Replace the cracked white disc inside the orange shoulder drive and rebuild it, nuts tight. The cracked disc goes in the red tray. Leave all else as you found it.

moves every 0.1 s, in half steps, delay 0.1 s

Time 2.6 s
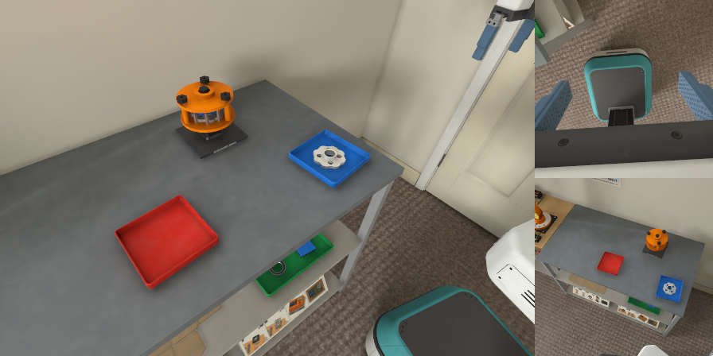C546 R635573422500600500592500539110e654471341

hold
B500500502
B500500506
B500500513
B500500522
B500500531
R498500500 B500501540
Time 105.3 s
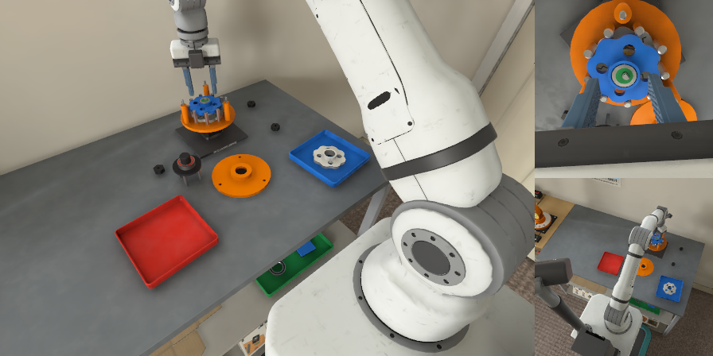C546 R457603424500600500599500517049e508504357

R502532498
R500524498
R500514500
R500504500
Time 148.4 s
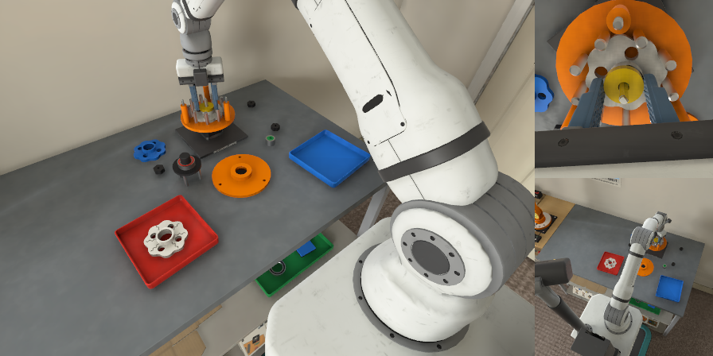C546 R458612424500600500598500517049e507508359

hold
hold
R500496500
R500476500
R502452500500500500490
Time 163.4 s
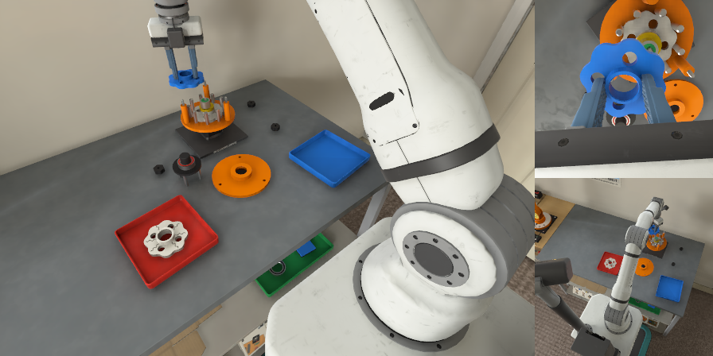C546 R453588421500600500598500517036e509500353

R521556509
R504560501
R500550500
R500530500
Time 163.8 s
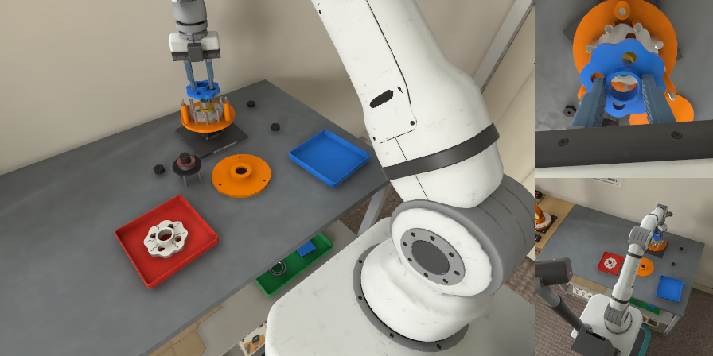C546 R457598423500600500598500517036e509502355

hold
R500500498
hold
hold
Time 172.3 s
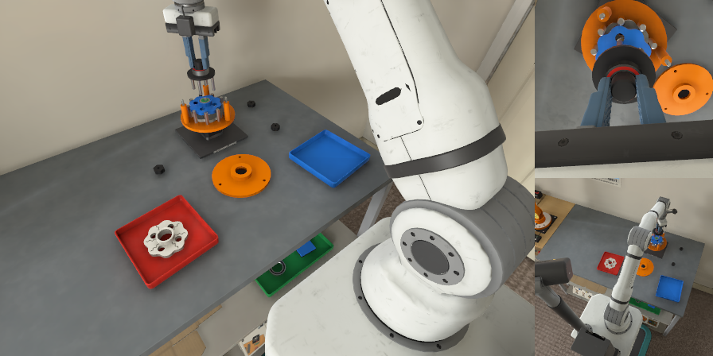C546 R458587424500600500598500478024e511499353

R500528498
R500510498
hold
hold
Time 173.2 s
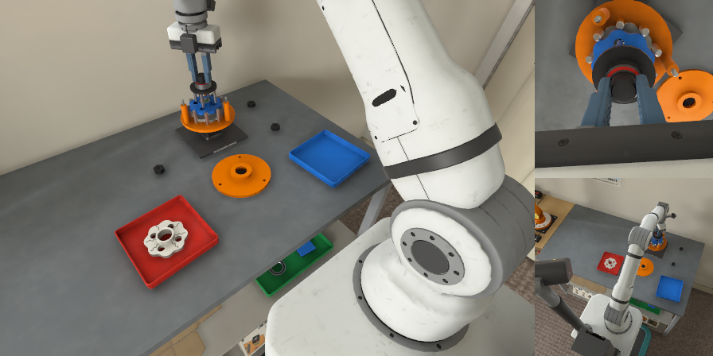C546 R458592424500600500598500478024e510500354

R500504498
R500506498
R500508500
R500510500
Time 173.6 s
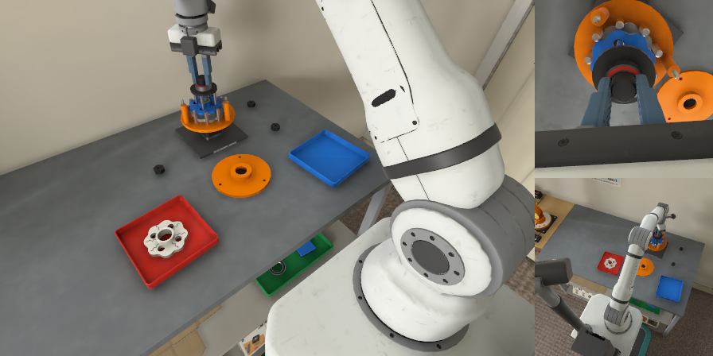C546 R458594424500600500598500478024e510501355

R500510500
R500510500
R500510500
R500510500
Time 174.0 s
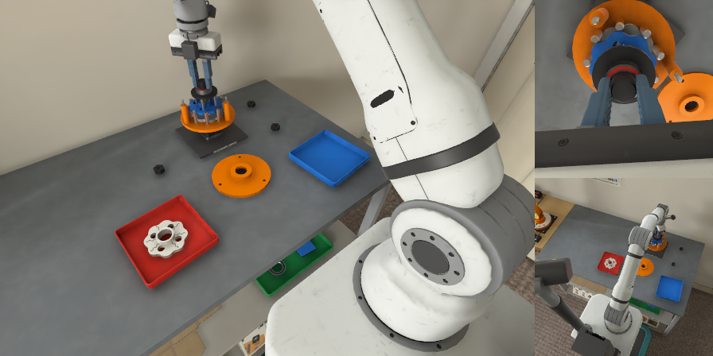C546 R458596424500600500598500478024e510502355

R500510500
R500510498
R502512498
R502512498
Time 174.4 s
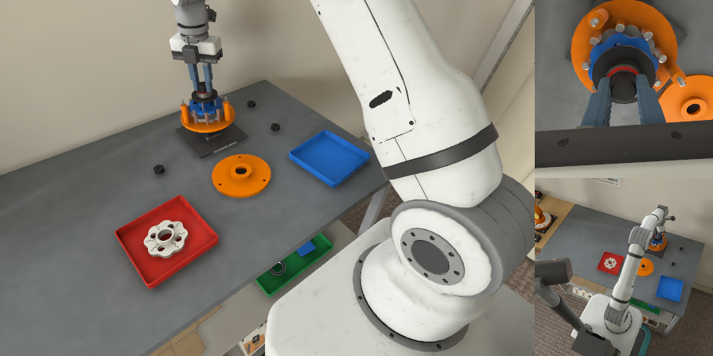C546 R458599424500600500598500478024e509502356

R500512500
R500508500
R500506500
hold
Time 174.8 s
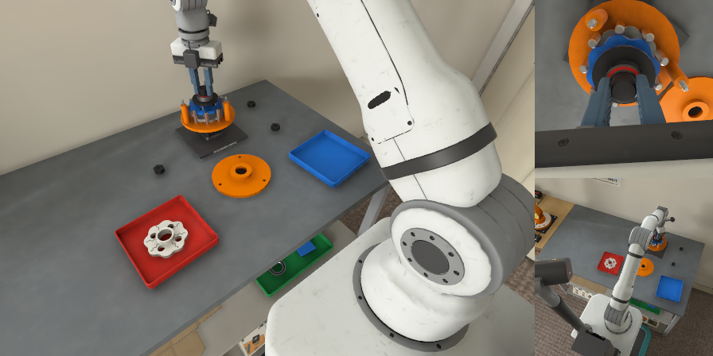C546 R458601424500600500598500478024e509503356

R500500500
hold
hold
R500502500500500500514
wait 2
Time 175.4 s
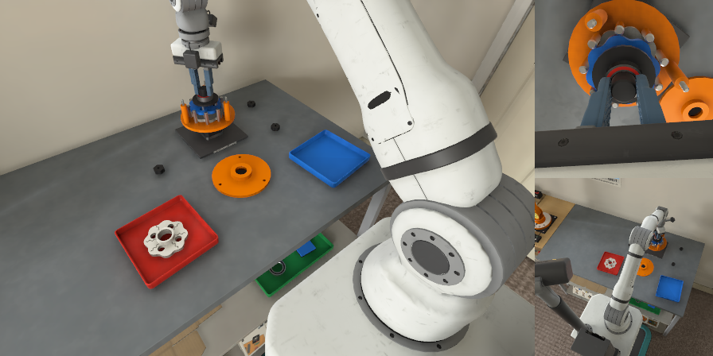C546 R458601424500600500598500478030e509503356

hold
R500488498
R500466498
R503450497500500500530
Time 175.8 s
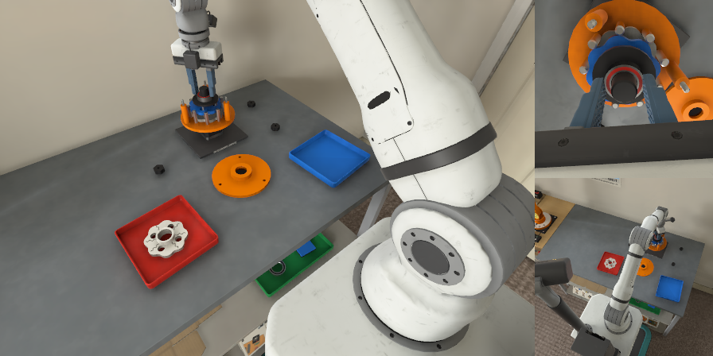C546 R458601424500600500598500478038e509503356

R506450491500498500500
R518462471500496500500
R535478442500492500500
R552488411500488500500
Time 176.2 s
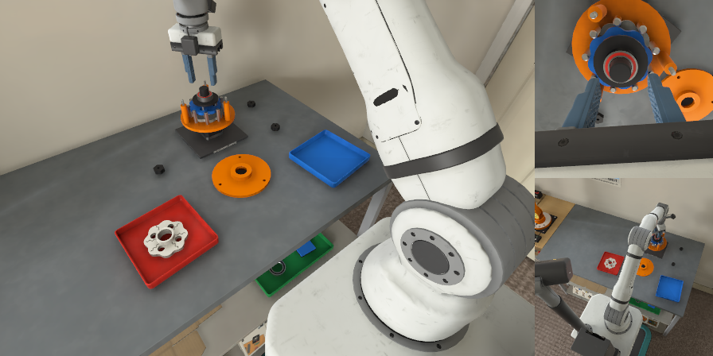C546 R460591420500600500598500480056e513495350

R565494389500484500500
R571508380500480500500
R571526380498478500500
R562558395498476498500
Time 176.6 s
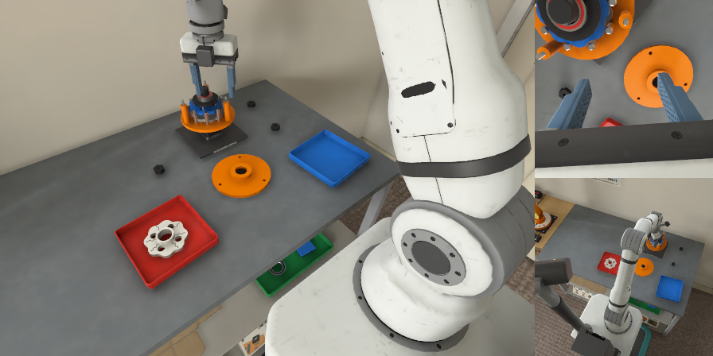C546 R473592399499600501600501492068e523482335

R549590416498478498500
R535614440498478500500
R524624462498482500500
R513612478500486500500
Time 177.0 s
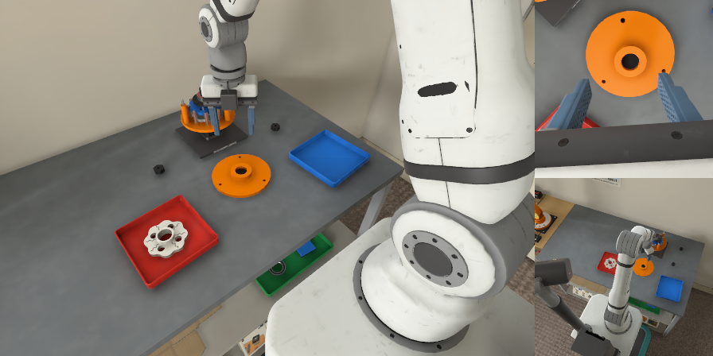C546 R482610383500600500600500507068e521483337

R506590491500490500500
R501554496500494500500
R502524498
R500504500
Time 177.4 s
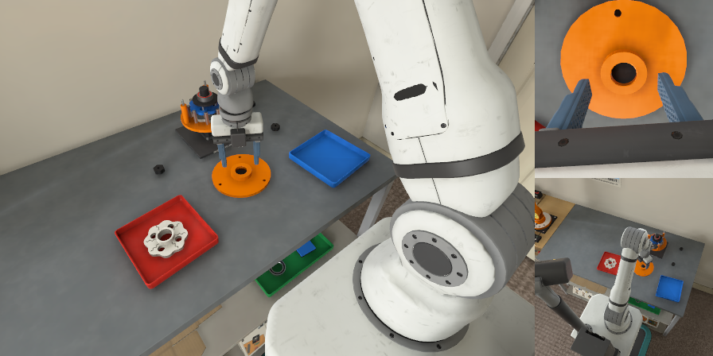C546 R483626381500600500599500513068e515489343

hold
hold
R500514500
R498526500500498500500
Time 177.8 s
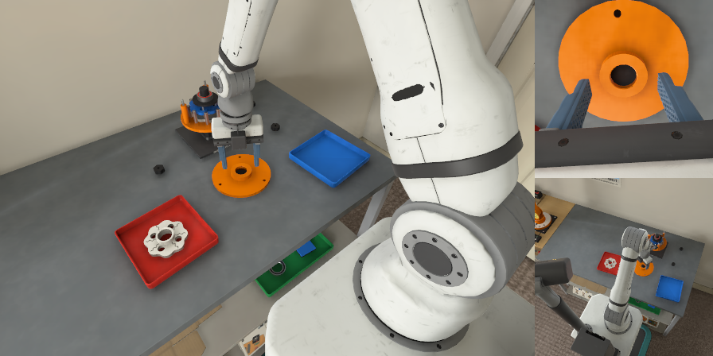C546 R484627381500600500599500513068e515489343

R500530500
R500524502
R500518500
R500516500
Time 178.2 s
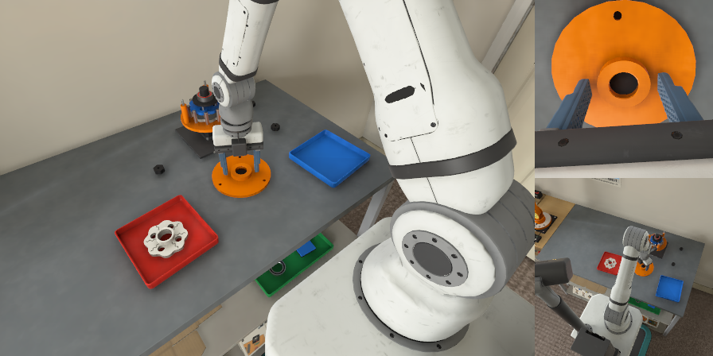C546 R484632381500600500599500514068e513493346

hold
hold
R500500500
R500500500500500500475
hold
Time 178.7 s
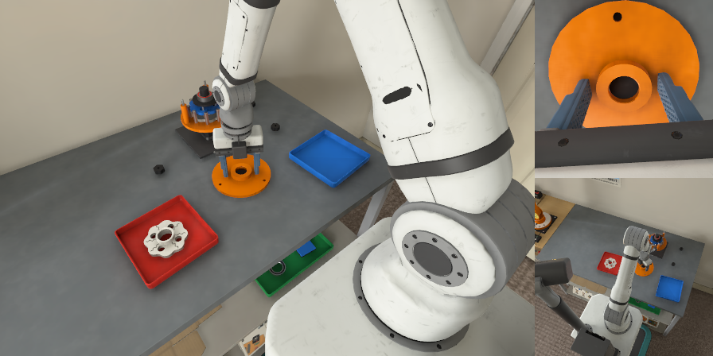C546 R483634381500600500599500514068e512493347

hold
hold
hold
hold
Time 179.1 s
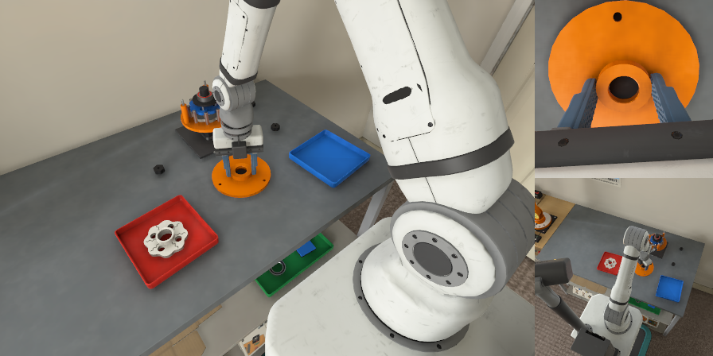C546 R483634381500600500599500514053e512493347

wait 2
R500480500
R500456500
R497422503
R497398505
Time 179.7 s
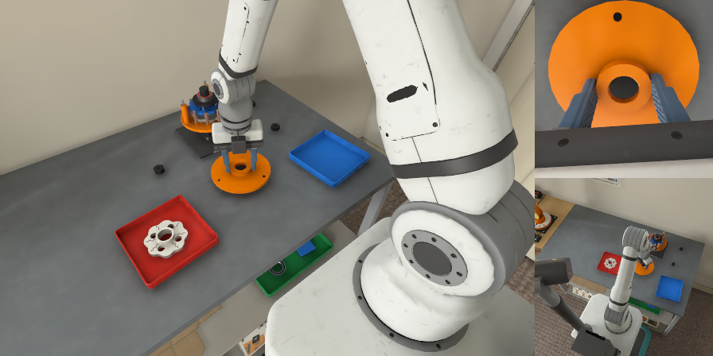C546 R483628381500600500599500514053e514491345

R491378514
R485370523
R477372538
R468382554500500500500
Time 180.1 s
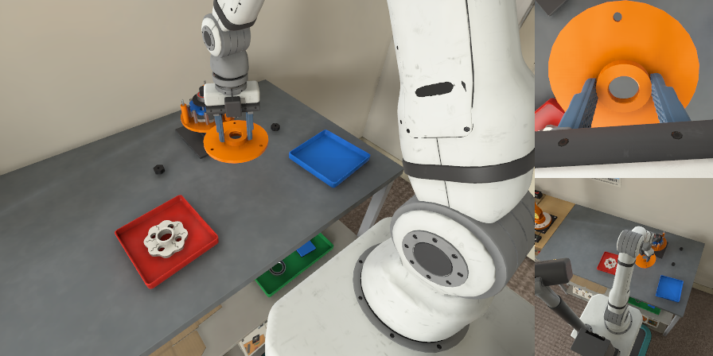C546 R481601386500600500599500514053e524480332

R455408578
R442436596
R435470611
R432494616
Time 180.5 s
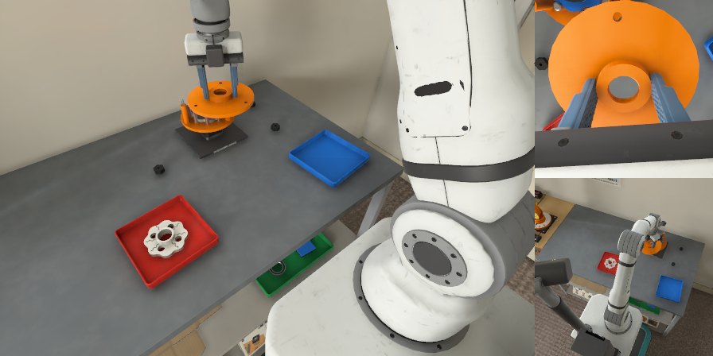C546 R470586404500600500599500514053e521484339

R436514609
R443524594
R462532563
R480534537
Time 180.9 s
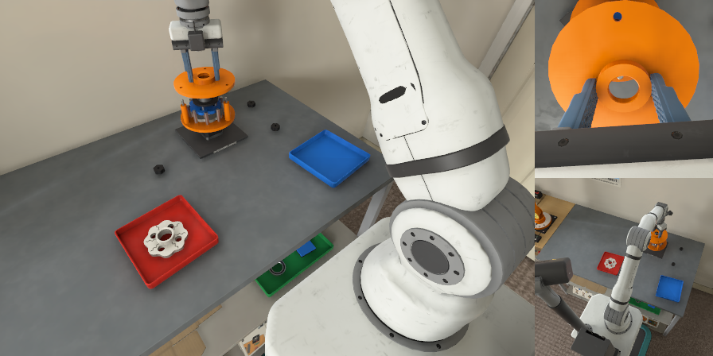C546 R459589421501600499599499514053e513496351

R493524513
R499510504
hold
hold
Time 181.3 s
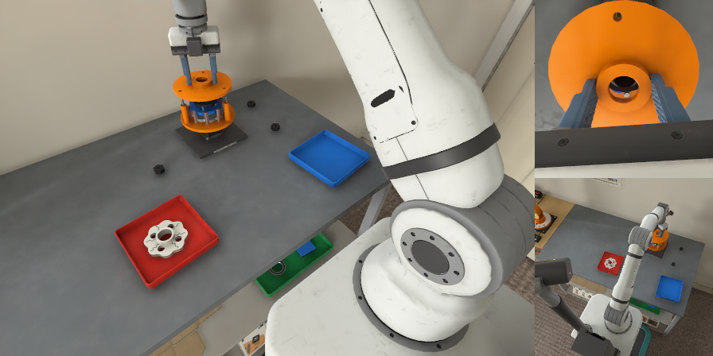C546 R458594424500600500599500514053e510501355

R500498500500498500500
hold
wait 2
R500500498
R500504498500502500500
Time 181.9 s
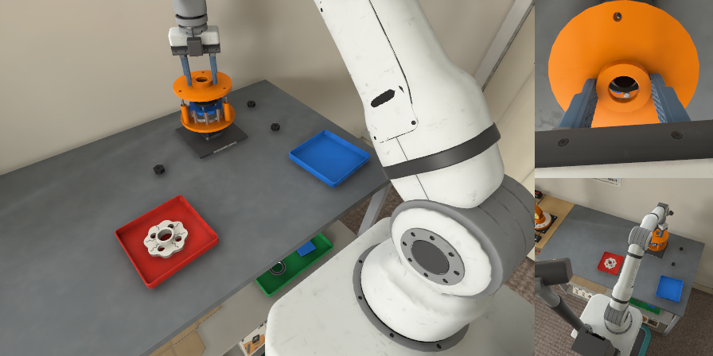C546 R458594424500600500599500515053e510501355

R500506498
R502508500
R502510500
R500512500
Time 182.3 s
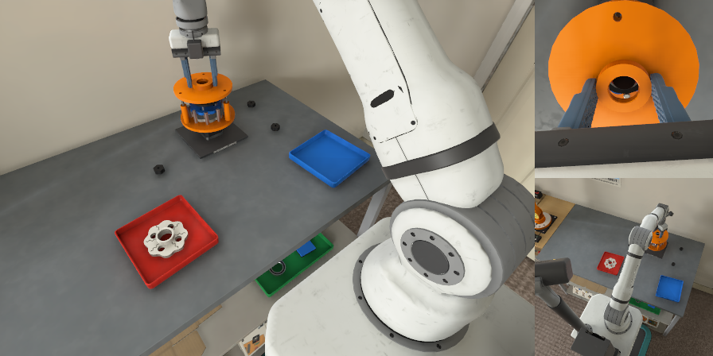C546 R458596424500600500599500514053e510501355

R500510500
R500508500
hold
R500504498
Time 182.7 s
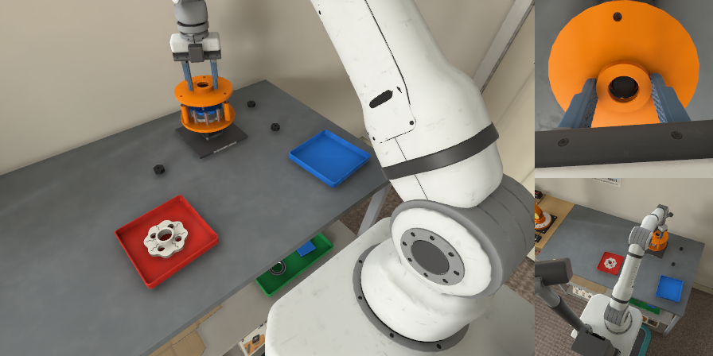C546 R458598424500600500599500514053e510502356

R500506498
R500510498
R500512500
R500512500
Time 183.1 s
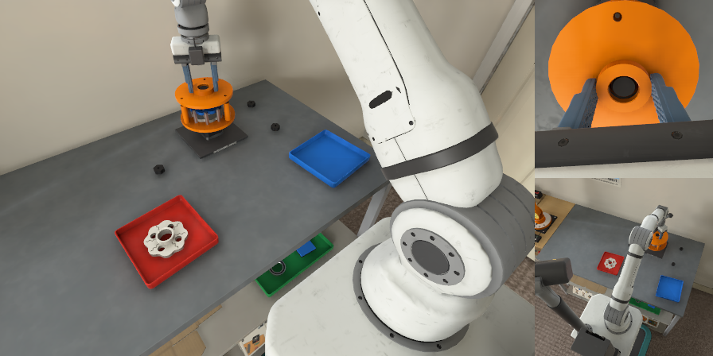C546 R458599424500600500599500514053e509503356

R500510500
R500510500
R500508500
hold
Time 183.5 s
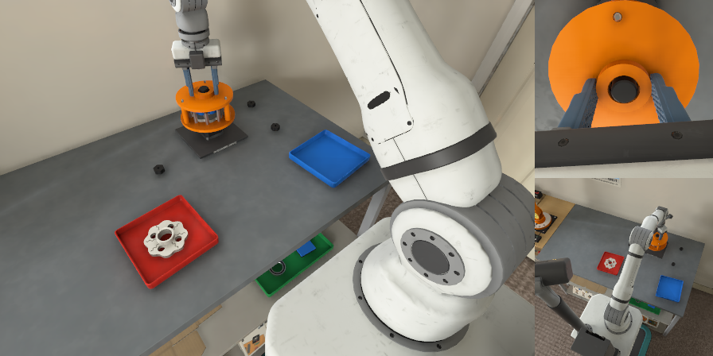C546 R458602424500600500599500514053e509503356

hold
R500502500500500500515
hold
hold
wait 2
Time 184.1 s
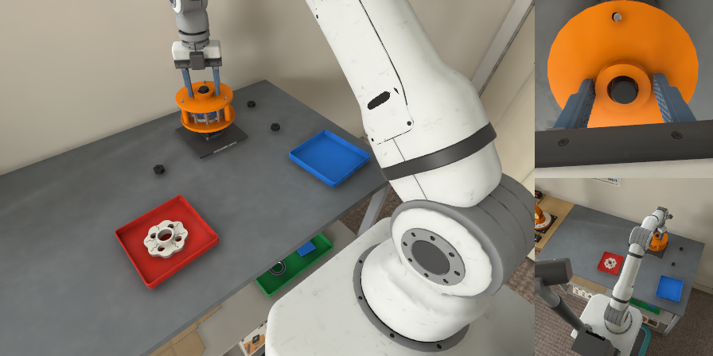C546 R458602424500600500599500514064e509504357

hold
R500488500
R500466500
R498446498500498500468
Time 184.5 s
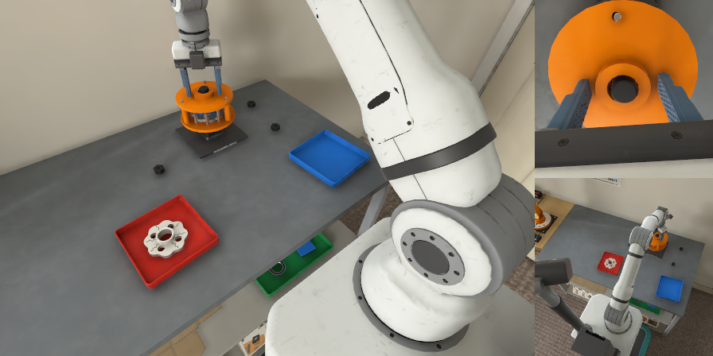C546 R458600424500600500599500514068e509503357

R496442491500494500500
R482454471500484500500
R461468445500470500500
R438482415500450500500
